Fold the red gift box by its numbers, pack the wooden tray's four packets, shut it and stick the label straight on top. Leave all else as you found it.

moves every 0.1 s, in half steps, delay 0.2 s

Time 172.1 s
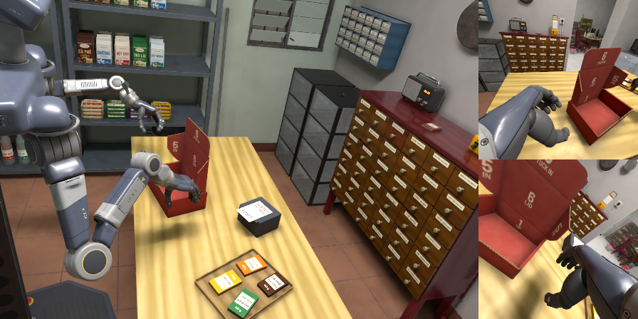C531 R481697492508600506583490555066t515506624i521587625m504588625r488588622l472590609e433685408 L438684591528572436406505465044t515483624i521424625m504423625r487423622l473421609e322657593

R530502454498536502500 L515500507494496500500e516500505
R529500454500538502500
R530502454500538500500e502502504
R533502455500536500500
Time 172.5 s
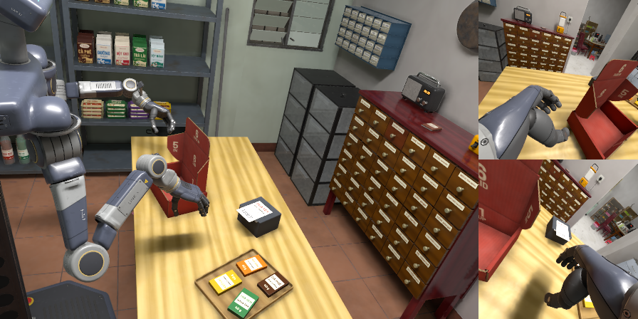C531 R488698482506600503595493530066t515506624i521587625m504588625r488588622l472590609e431686409 L447685595529564429408500462044t515483624i521424625m504423625r487423622l473421609e333658597

R533502455500536502500
R531504457500536504500
R531502455500536502500
R533502455500536502500
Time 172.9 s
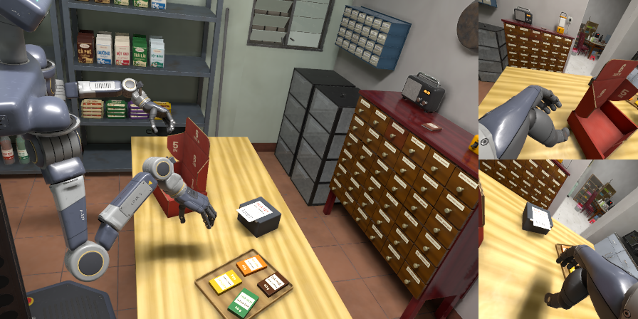C531 R496698472506600502600494502066t515506624i521587625m504588625r488588622l472590609e431687410 L446685595529564429408500461044t515483624i521424625m504423625r487423622l473421609e333658597

R533502455500536502500e522492502
R533502455500536502500e524490500
R533502455500536502500e522490504
R531502455500536502500e523490506
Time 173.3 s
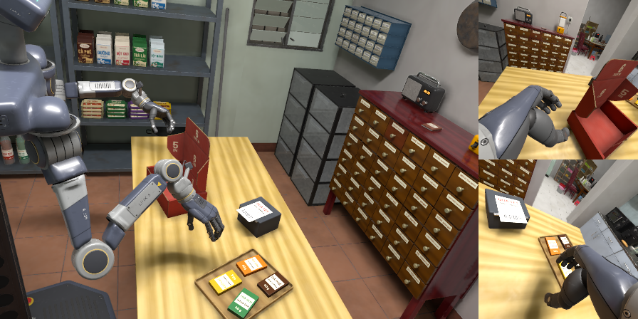C531 R503699462504600501597496475066t515506624i521587625m504588625r488588622l472590609e434686412 L446685595530564429408500461044t515483624i521424625m504423625r487423622l473421609e333658597

R531502455498536502500e525488506
R531502455500536502500e527488506
R531502455500536502500e527488506
R531502455500538502500e529486506
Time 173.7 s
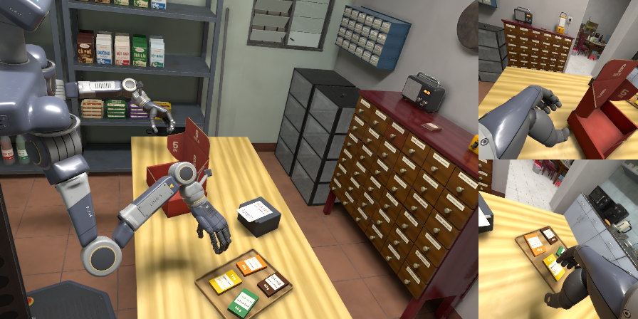C531 R510700453502600500586498449066t515506624i521587625m504588625r488588622l472590609e439684413 L446685595530564429408500461044t515483624i521424625m504423625r487423622l473421609e333658597

R533502455500536500500
R533502455500536502500
R529500460500534502500
R516500475500520500500
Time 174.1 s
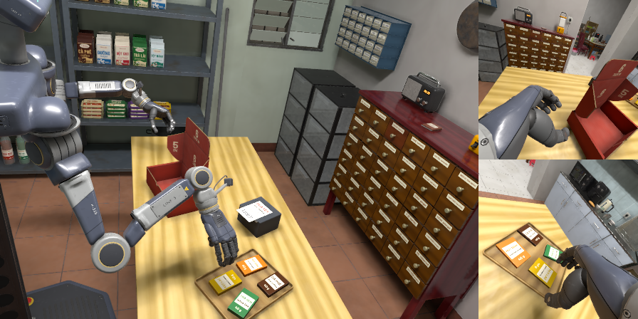C531 R518701443501600500569500427066t515506624i521587625m504588625r488588622l472590609e444681414 L446685595530564429408500461044t515483624i521424625m504423625r487423622l473421609e333659597

hold
hold
hold
hold
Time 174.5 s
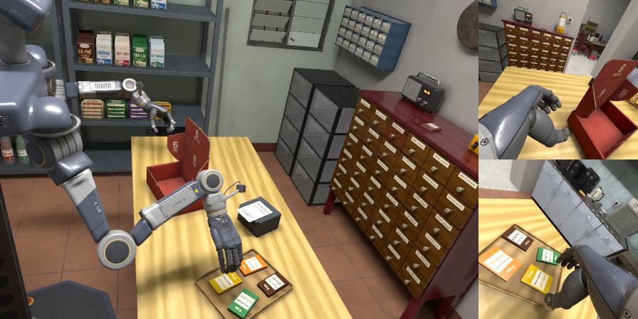C531 R521701439500600500559500419066t515506624i521587625m504588625r488588622l472590609e448679415 L447685595530564429408500461044t515483624i521424625m504423625r487423622l473421609e333658597

R506532498
R512562495
R510572495500498500500e484512503
R508566497
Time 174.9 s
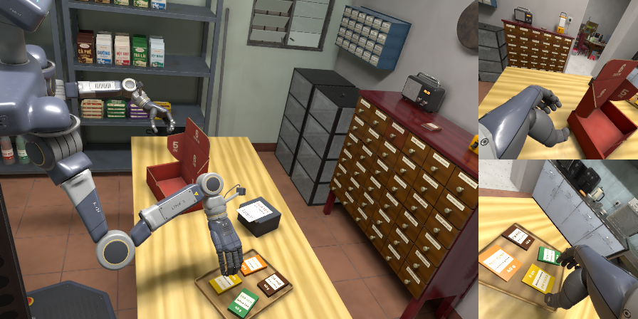C531 R522706439500600500559500419066t515506624i521587625m504588625r488588622l472590609e447680415 L446685595530564429408500461044t515483624i521424625m504423625r487423622l473421609e333658597

R506552498
R502542498
R500536498
R498532498
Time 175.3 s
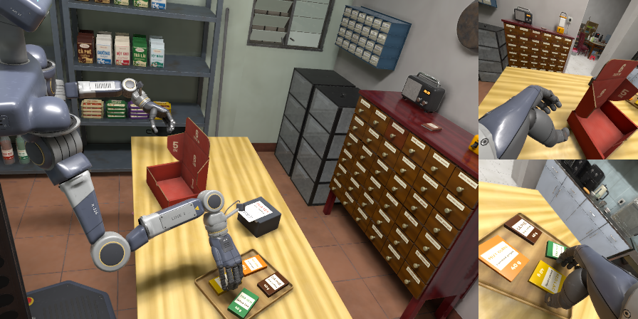C531 R524719438500600500560500420066t515506624i521587625m504588625r488588622l472590609e443683416 L446685595530564429408500461044t515483624i521424625m504423625r487423622l473421609e333658597

R498518500
hold
hold
hold
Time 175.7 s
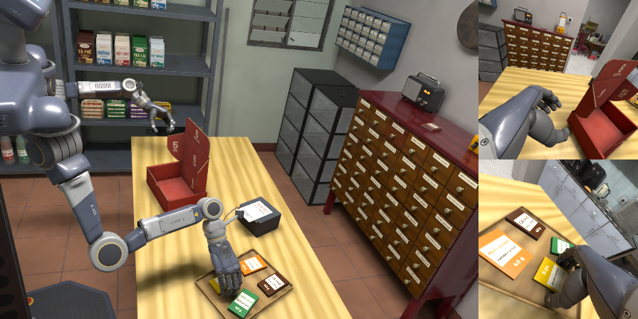C531 R524725438500600500560500420066t515506624i521587625m504588625r488588622l472590609e441685417 L446685595530564429408500461044t515483624i521424625m504423625r487423622l473421609e333658597

hold
Rt500505500i500496500m500496500r500496500l500497500
Rt500506500i500495500m500495500r500495500l500496500
Ri500495500m500495500r500495500l500496500
Rt500505500i500495500m500495500r500495500l500496500
Rt500504500i500495500m500495500r500495500l500495500
Rt500504500i500495500m500495500r500495500
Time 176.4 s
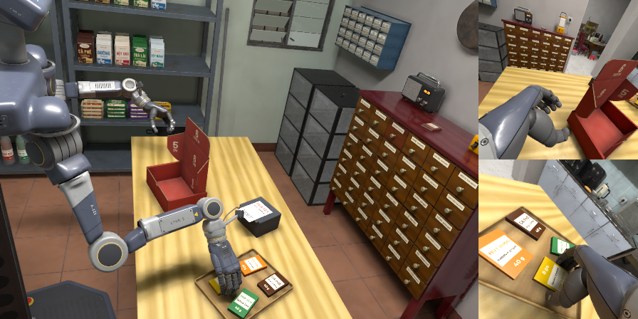C531 R524725438500600500560500420057t515511624i521583625m504583625r488584622l473585609e441685417 L446685595530564429408500461044t515483624i521424625m504423625r487423622l473421609e333658597

Rt500501500i500499500m499500500r500494500l500495500
Rt500506500i500499500
Rt500508500i500498500m500500499r499500500
Ri500496500m500498500r500499500l500498500
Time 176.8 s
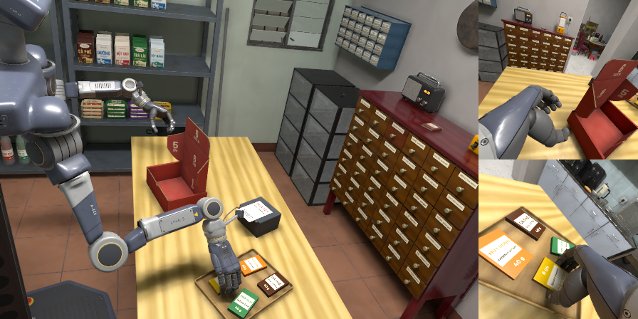C531 R524725438500600500560500420052t516513624i521579626m504579625r488579622l473580609e441685417 L446685595530564429408500461044t515483624i521424625m504423625r487423622l473421609e333658597

Rt500508499
Ri500495499m500497500
hold
Rt499507499
Ri500496500
hold
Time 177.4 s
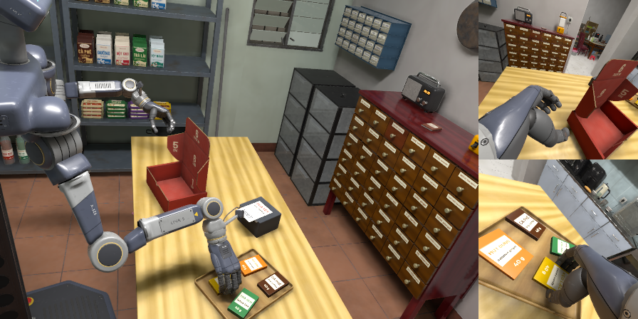C531 R524725438500600500560500420051t516513624i521579625m504579625r488579622l473576609e442685417 L446685595530564429408500461044t515483624i521424625m504423625r487423622l473421609e333658597

hold
R498472498
R498444498
R500432498e523480488
R498438500
R498462498
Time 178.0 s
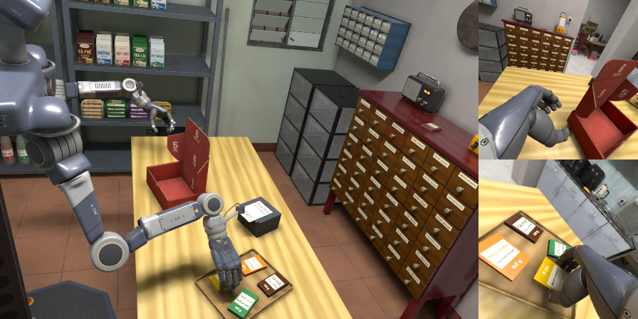C531 R524719438500600500560500420051t515513624i521579625m504579625r488579622l473576609e443684417 L447685595529564429408500461044t515483624i521424625m504423625r487423622l473421609e333658597

hold
R500498500
hold
R496498502500496500500
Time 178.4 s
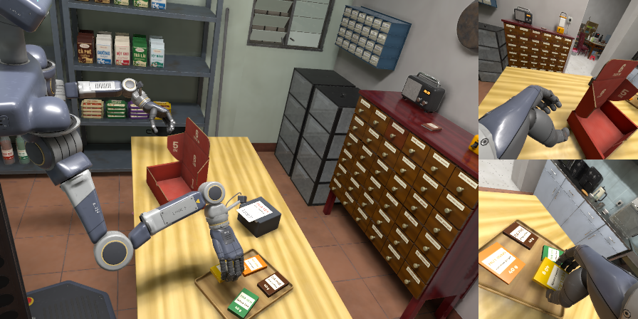C531 R524710438500600500560500420051t515513624i521579625m504579625r488579622l473576609e446681415 L446685595530564429408500461044t515483624i521424625m504423625r487423622l473421609e333658597

R481490517500484500500
R469484537500470500500
R463480545500464500500
R462480547500464500500e483506493
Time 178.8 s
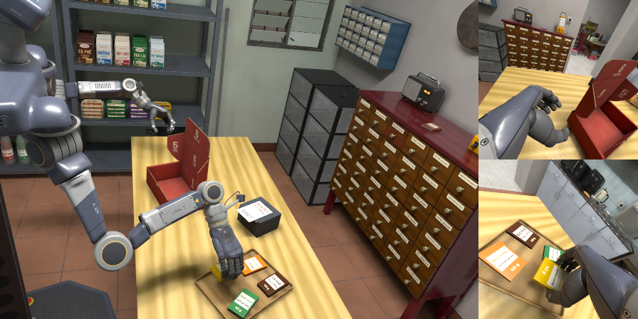C531 R523710440500600500564500423051t515513624i521579626m504579625r488579622l473576609e445682415 L447685595529564429408500461044t515483624i521424625m504423625r487423622l473421609e333658597

R464480547500464500500e487504491
R464482547500464500500e488506495
R464484547500464500500e488506497
R464484547500462502500e490504497
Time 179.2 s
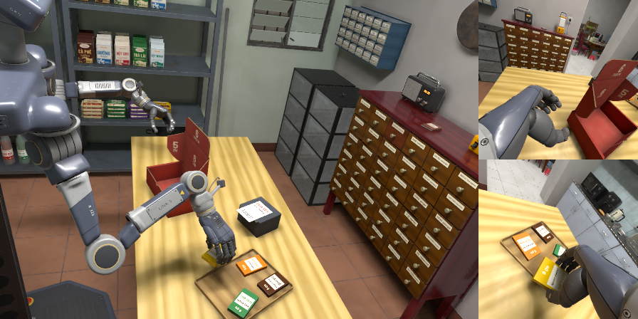C531 R516706449500600500580500441051t515513624i521579626m504579625r488579622l473576609e440684414 L446685595530564429408500461044t515483624i521424625m504423625r487423622l473421609e333658597

R463486545502462502500e492504497
R463488545502464500500e492504497
R463488545500464500500e494502498
R463490545500464500500e496500498
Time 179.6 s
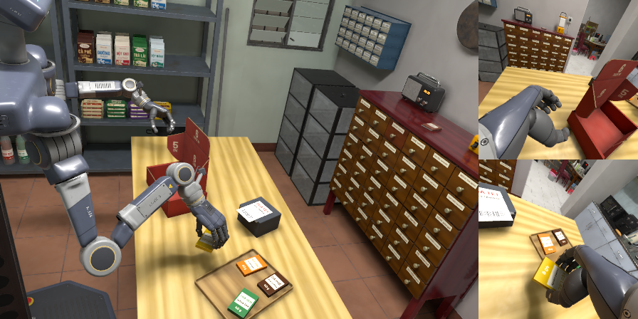C531 R507702461500600500595500469051t515513624i521579626m504579625r488579622l473576609e438685413 L446685595530564429408500461044t515483624i521424625m504423625r487423622l473421609e333658597

R464492547500464500500
R464492547502464500500
R464492547502464500500
R463494545500464500500
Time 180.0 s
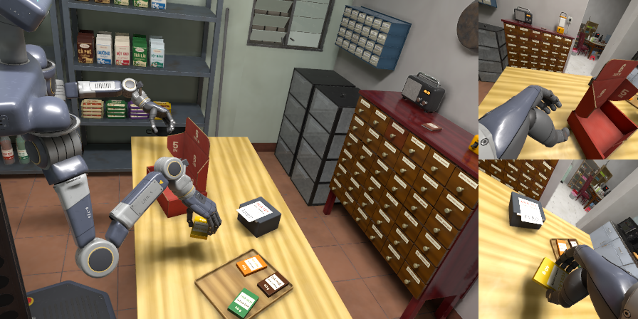C531 R499700471500600499600500496051t515513624i521579626m504579625r488579622l473576609e436685412 L446685595530564429408500461044t515483624i521424625m504423625r487423622l473421609e333658597

R463494545500464502500e510494497
R462492547500464502500e514492499
R458492553500464500500e518492505
R455492562502464500500e523494514
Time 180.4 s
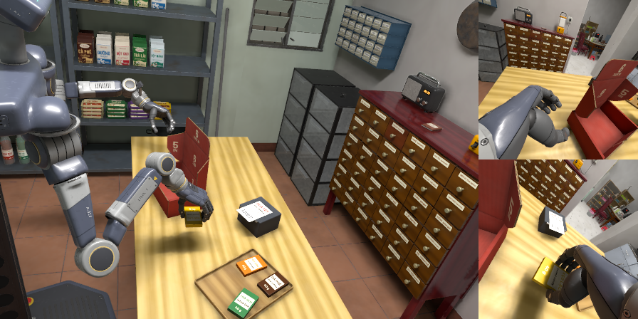C531 R491699482500600500597500524051t515513624i521579626m504579625r488579622l473576609e437685413 L446685595530564429408500461044t515483624i521424625m504423625r487423622l473421609e333658597

R450494574502472500500e533496532
R446496582500482500500e540494549
R447498586e543492565
R449498588e542492575
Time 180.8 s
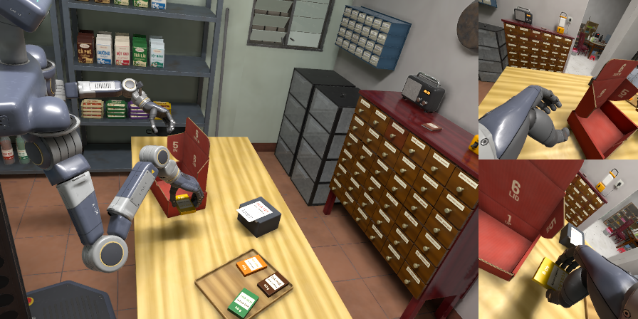C531 R481697496500600500588500548051t515513624i521579626m504579625r488579622l473576609e442684416 L446685595530564429408500461044t515483624i521424625m504423625r487423622l473421609e333659597

R452500586502500500500e538490579
R458502583e534488580
R468502583e528484580
R474504582t501508500r500498499e522480579
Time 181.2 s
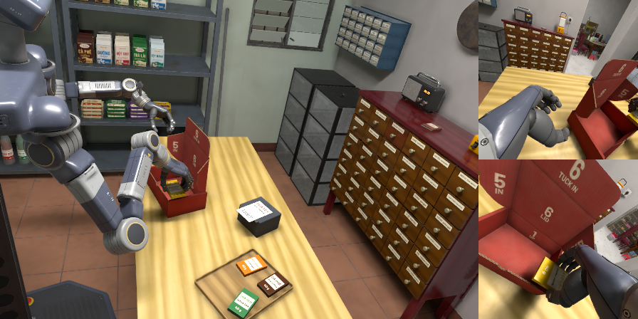C531 R470697516500600500586500551051t515513624i521579626m504579625r488579622l473576609e451682432 L446685595530564429408500461044t515483624i521424625m504423625r487423622l473421609e333658597

R478504582
R478504582
R478506580
R480512576
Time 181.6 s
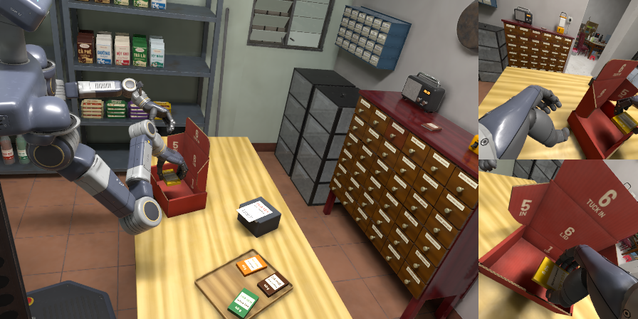C531 R465698532500600500586500551051t516513624i521579626m504579625r488578622l473576609e456678450 L446685595530564429408500461044t515483624i521424625m504423625r487423622l473421609e333658597

R490532555e495490540
R500554532e491502515
R507566513t499508499e488514497
R510570505 L500498496
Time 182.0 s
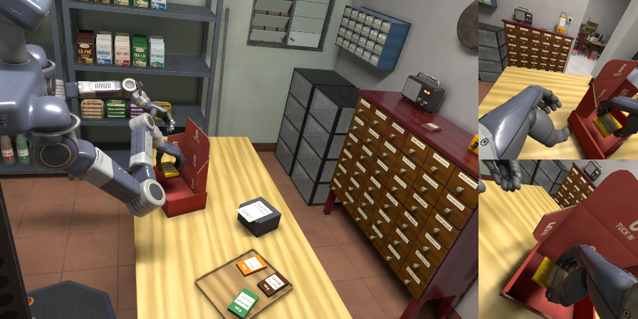C531 R460703551500600499586500551051t516514625i521579626m504579625r487578621l473576609e456674464 L446685596530564429408500461044t515483624i521424625m504423625r487423622l473421609e333658597

R508564501
R506554500
R502542500
R502528498
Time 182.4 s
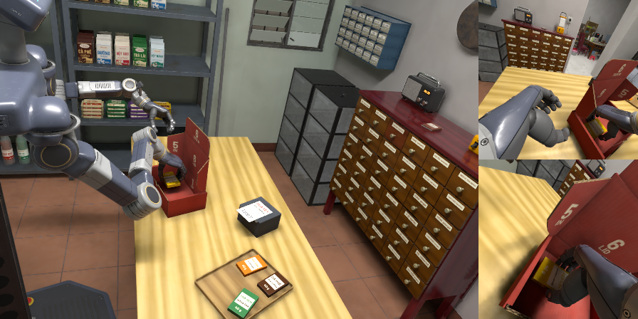C531 R462717553500600500586500551051t516514625i521579626m504579625r487578621l473576609e453678462 L446685595530564429408500461044t515483624i521424625m504423625r487423622l473421609e333658597

R500512496
R500502496
hold
hold
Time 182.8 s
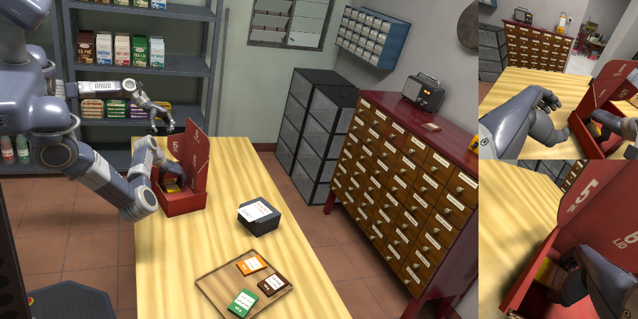C531 R463724554500600500586500551051t516514625i521579626m504579625r487578621l473576609e451680461 L446685596530564429408500461044t515483624i521424625m504423625r487423622l473421609e333658597

hold
hold
hold
R500496496t498507499r501499500
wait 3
Rt500504500i500498500m500499500r500499500
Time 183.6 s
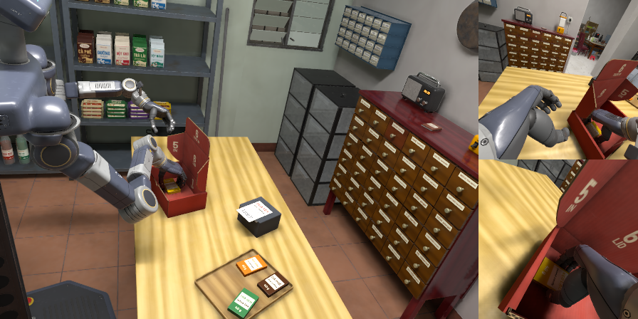C531 R463724553500600500586500551051t515513624i521579626m504579625r488579621l473576609e451680461 L446685596530564429408500461044t515483624i521424625m504423625r487423622l473421609e333658597

Rt501500500i500501500m500499500r499500500
Rt500498500i500502500m500502500r500502500l500502500
Rt500497500i500503500m500503500r500503500l500503500
Rt500496500i500504500m500505500r501504500l500505500
Rt500494500i500507500m500507500r500507500l500510500
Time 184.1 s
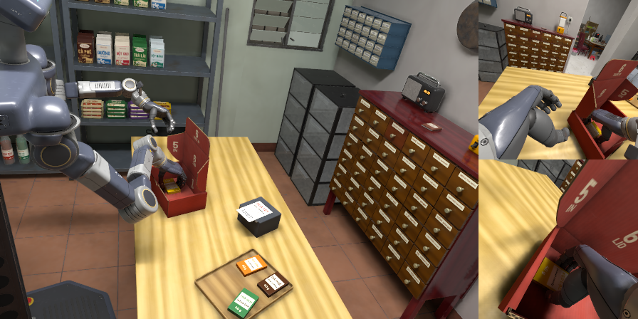C531 R463724553500600500586500551052t515512624i521579626m504579625r488579621l473576609e451680461 L446685596530564429408500461044t515483624i521424625m504423625r487423622l473421609e333658597

Rt500496500l500508500
hold
Rl500502500
Rl500502500
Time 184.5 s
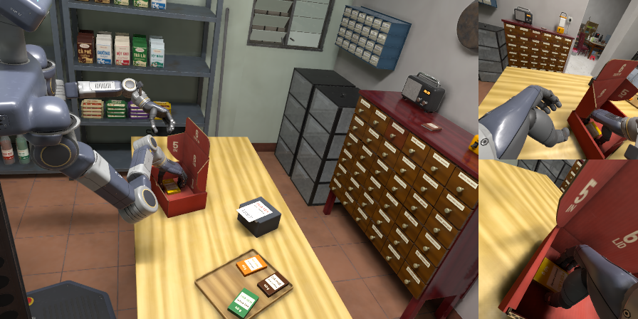C531 R463724553500600500586500551065t515507624i521586626m504587625r488586621l473587609e451680461 L446685596530564429408500461044t515483624i521424625m504423625r487423622l473421609e333658597

hold
hold
R498474496
R498430496e521478510
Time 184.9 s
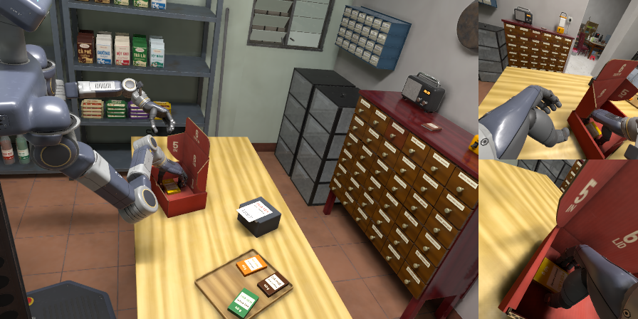C531 R463724553500600500586500551067t515506624i521587626m504587625r488587621l473589609e451680461 L446685596530564429408500461044t515483624i521424625m504423625r487423622l473421609e333658597

R491404489e527470514
R478402478
R480420453
R498448424
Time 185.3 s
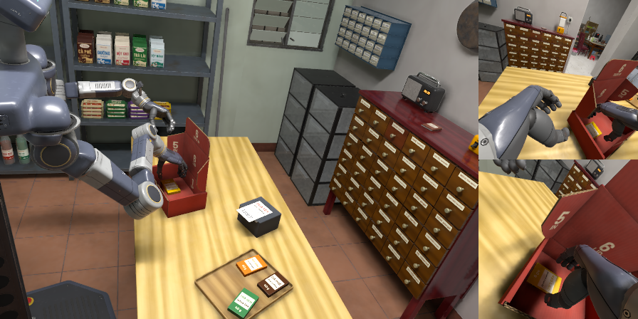C531 R461709552500600500586500551067t515506624i521587626m504587625r488587621l473589609e454676462 L446685596530564429408500461044t515483624i521424625m504423625r487423622l473421609e333658597

R517472402e502518426
R528484396e497520412
R532490397e487520409
R534494399e477520410
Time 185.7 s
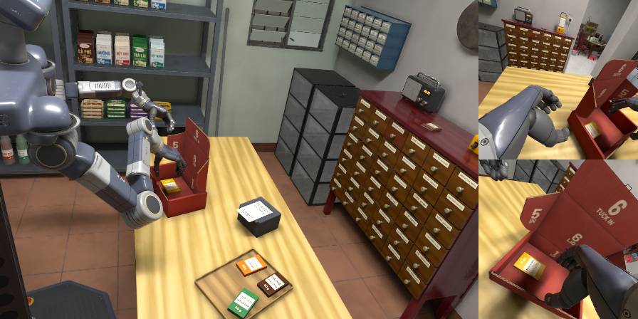C531 R462698535500600501586499551067t515506624i521587626m504587625r488587621l473589609e456678453 L446685596530564429408500461044t515483624i521424625m504423625r487423622l473421609e333658597

R538494401e471516410
R545496402e465512414
R551498404e462508419
R553500406e458506427
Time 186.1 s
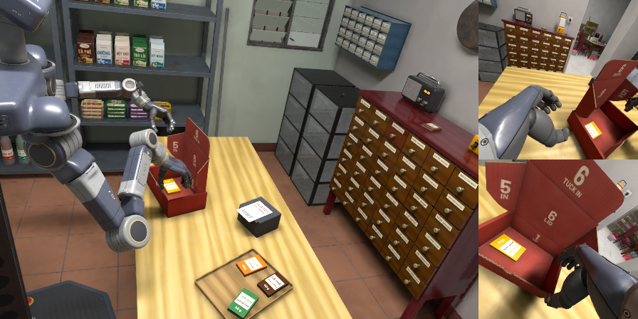C531 R471697514500600501586500551067t515506624i521587626m504587625r488587621l473589609e451682432 L446685596530564429408500461044t515483624i521424625m504423625r487423622l473421609e333658597

R557500413500510500500e465502442
R562500425500522500500
R561502439498530500500
R557502455498536500500
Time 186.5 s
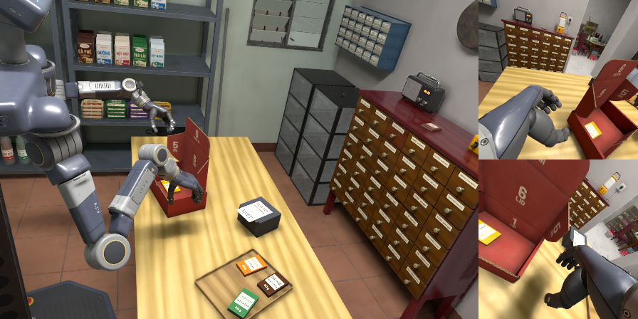C531 R483697494500600501588500547067t515506624i521587626m504587625r488587621l473589609e442684416 L446685595530564429408500461044t515483624i521424625m504423625r487423622l473421609e333659597

R552502466500538500500
R550502470500538498500
R550502470498538498500e523488508
R550502468500538500500e525486508
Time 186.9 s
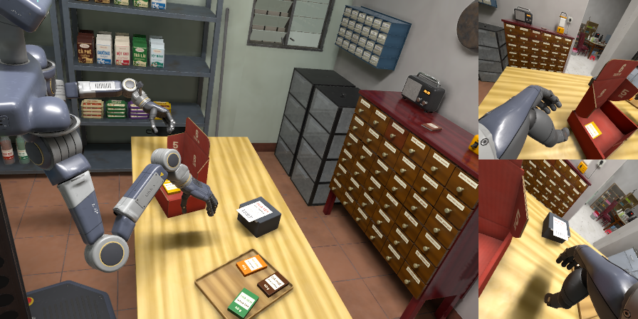C531 R494698486499600500597501525067t515506624i521587626m504587625r488587621l473589609e442684415 L446685595530564429408500461044t515483624i521424625m504423625r487423622l473421609e333659597

R550502468500536500500
R550502470500536500500
R550502470500538498500
R550502470500538498500
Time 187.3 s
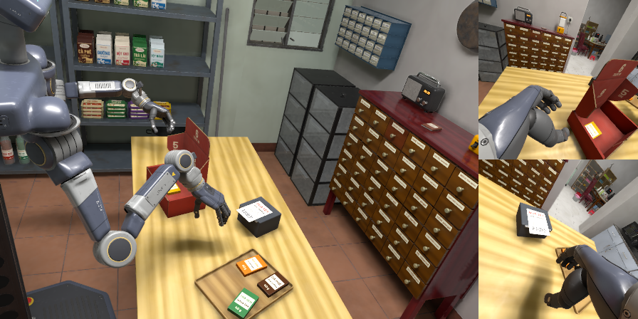C531 R507698479499600500600501493067t515506624i521587626m504587625r488587621l473589609e446681417 L446685595530564429408500461044t515483624i521424625m504423625r487423622l473421609e333658597

R550502468500536500500
R550502468500536500500
R550502468500538498500e531476516
R550500470500538498500
